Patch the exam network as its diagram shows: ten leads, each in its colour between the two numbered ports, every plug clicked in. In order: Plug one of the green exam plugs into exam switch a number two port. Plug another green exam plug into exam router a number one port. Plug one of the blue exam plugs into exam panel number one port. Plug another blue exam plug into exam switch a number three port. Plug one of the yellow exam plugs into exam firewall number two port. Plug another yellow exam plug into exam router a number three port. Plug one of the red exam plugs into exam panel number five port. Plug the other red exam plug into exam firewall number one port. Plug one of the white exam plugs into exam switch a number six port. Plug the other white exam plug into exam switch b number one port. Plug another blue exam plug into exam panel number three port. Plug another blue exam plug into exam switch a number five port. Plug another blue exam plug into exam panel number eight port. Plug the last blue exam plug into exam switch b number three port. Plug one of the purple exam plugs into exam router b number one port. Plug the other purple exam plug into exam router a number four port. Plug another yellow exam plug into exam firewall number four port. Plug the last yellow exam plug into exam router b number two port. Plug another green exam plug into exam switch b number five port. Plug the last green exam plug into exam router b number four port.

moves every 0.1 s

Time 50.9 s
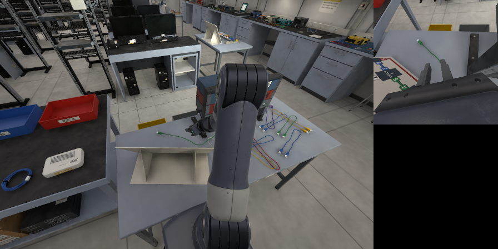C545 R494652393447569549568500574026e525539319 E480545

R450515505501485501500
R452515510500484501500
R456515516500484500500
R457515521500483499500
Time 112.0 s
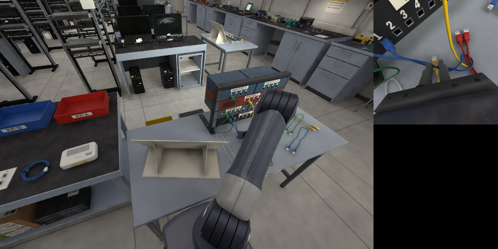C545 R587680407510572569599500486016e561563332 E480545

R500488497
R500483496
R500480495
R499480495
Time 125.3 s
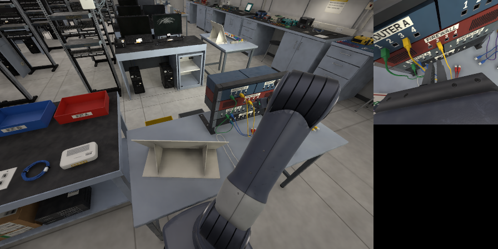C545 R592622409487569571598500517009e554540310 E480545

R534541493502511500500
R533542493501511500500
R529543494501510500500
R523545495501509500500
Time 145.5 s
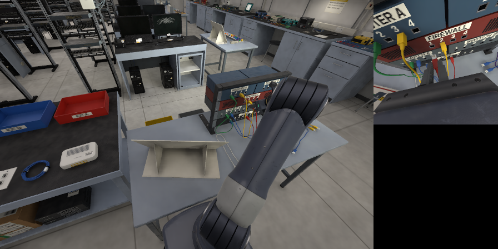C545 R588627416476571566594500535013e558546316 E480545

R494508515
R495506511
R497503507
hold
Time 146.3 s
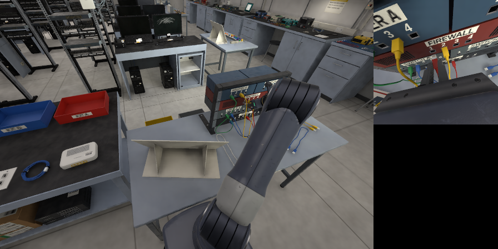C545 R587629421476571566594500535013e558549320 E480545

R498500503
R498500504
R498499504
R497499504
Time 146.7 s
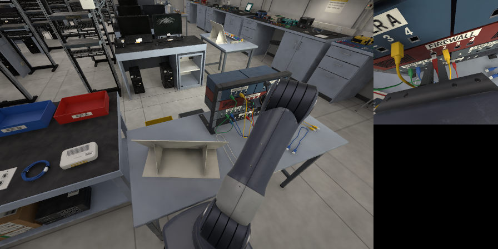C545 R586630423476571566594500535013e558549321 E480545

R498499504
R498499504
R498499503
R498500504
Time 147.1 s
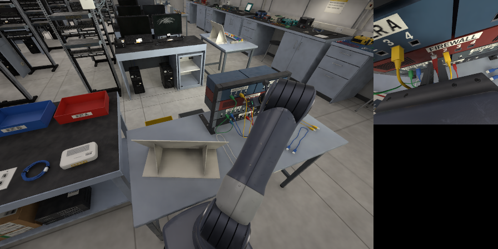C545 R585629424476571566594500535013e557550322 E480545

R497500505
R497500506
R497500506
R497500507
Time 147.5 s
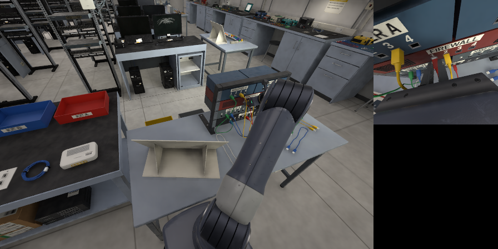C545 R585629426476571566594500535013e557551324 E480545

R496500508
R496500509
R496500509
R499500500500500500500
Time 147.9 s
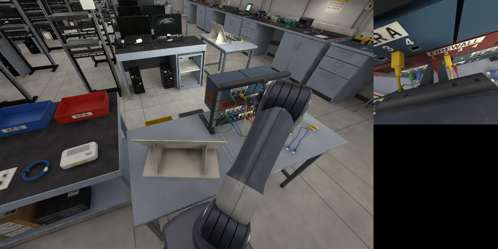C545 R584629427476572565594500535013e557551324 E480545

R499500500501500500500
hold
hold
hold
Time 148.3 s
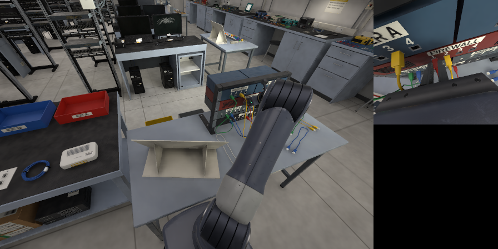C545 R584629426476572566594500534013e557551324 E480545

hold
R499500499501500500500
R500500498
hold
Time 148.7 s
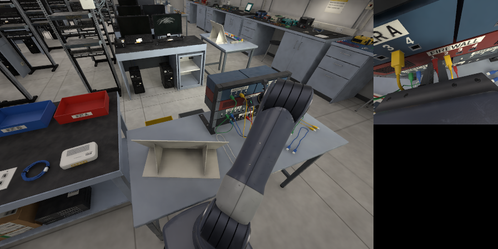C545 R585629426476571566594500534013e557551323 E480545

hold
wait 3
R500500498500500500514
R500500498500500500508
hold
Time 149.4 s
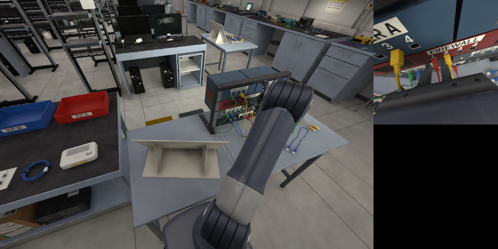C545 R585630426476571567594500534021e557551323 E480545

hold
R500498498
R500496496
R502492492500500500505
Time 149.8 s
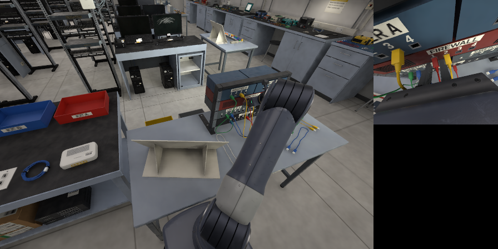C545 R585629425476571567594500534021e557550323 E480545

R504489487
R505486483
R507483482499502500500
R508482483499505500500
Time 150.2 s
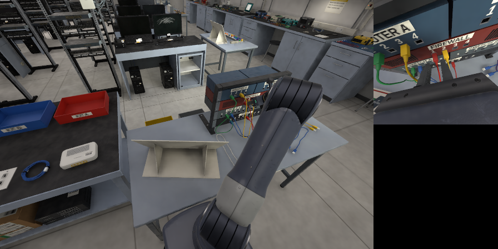C545 R587623419477571566594500533026e556546317 E480545

R507481487499509500500
R508481491498513500500
R508482493497516499500
R508483495497517499500
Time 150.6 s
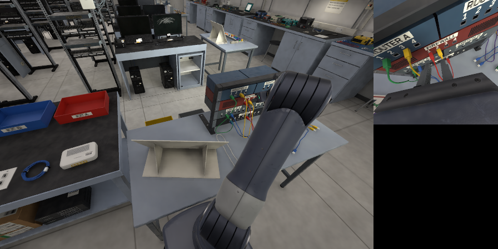C545 R591616415489573567599500515026e552540311 E480545

R508482496497517500500
R509482495497517500500
R509482495497518500500
R508482494497518501500
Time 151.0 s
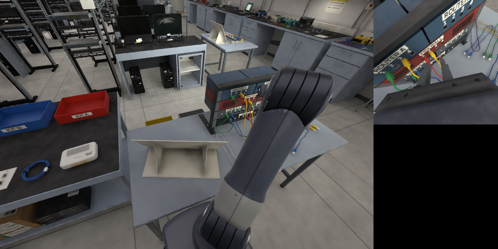C545 R595608413507576564599500489026e547536308 E480545

R508482494497518501500
R508484493497518500500
R506487492498518500500
R503493488499518501500
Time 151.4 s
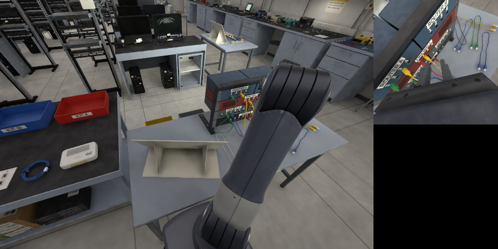C545 R598601410523579557593500463026e543534306 E480545

R501499484499518501500
R499505482500518500500
R498509480500518500500
R497509478500518500500
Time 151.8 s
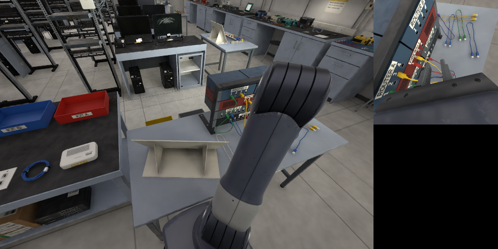C545 R599603403537579549579500439026e539532302 E480545

R496510477500519500500
R496511478500519500500
R496512478500519500500
R497510477500518500500
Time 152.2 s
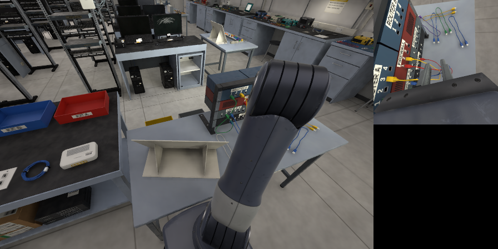C545 R597608393550579536559500419026e535530300 E480545

R496510477500518500500
R496510477500518500500
R496511477500519500500
R496510478500519499500
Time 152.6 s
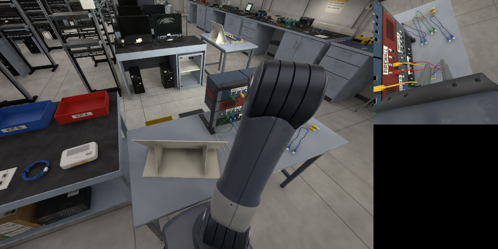C545 R596612383558578522535500406026e533529299 E480545

R496511477500519499500
R495511477500518500500
R495511477500518500500
R495510477500518500500
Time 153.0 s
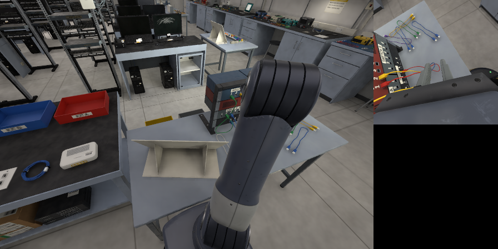C545 R594617373563578505508500400026e532530301 E480545

R495511477500519500500
R495511477500518500500
R495511477500518500500
R494510476500519500500
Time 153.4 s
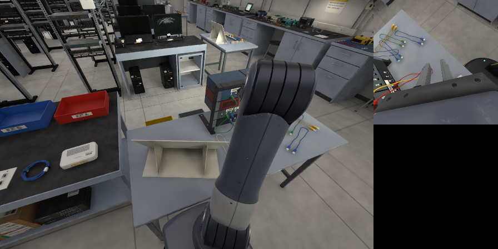C545 R591622363562578488480501402026e533531303 E480545

R494510477499518500500
R492513479499518500500
R490516481499519500500
R488520485499518499500
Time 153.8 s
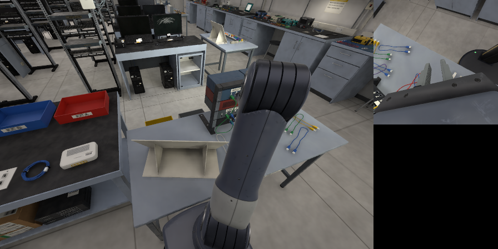C545 R588627354557577471454500411026e534532306 E480545

R484526489499518499500
R481531492499518499500
R478534495499518498500
R477536496498518498500
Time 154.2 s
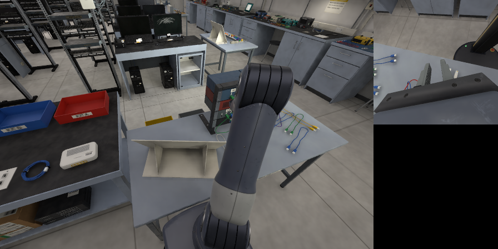C545 R580640350548575455432500427026e535538317 E480545

R477535497498518499500
R478535497499518499500
R477535496498518499500
R478533497498516499500
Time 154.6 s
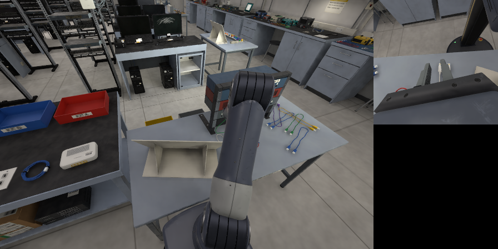C545 R570656349536572441414500448026e537549330 E480545

R480530497499515500500
R485523497499512500500
R490515498500508500500
R494508499500505500500
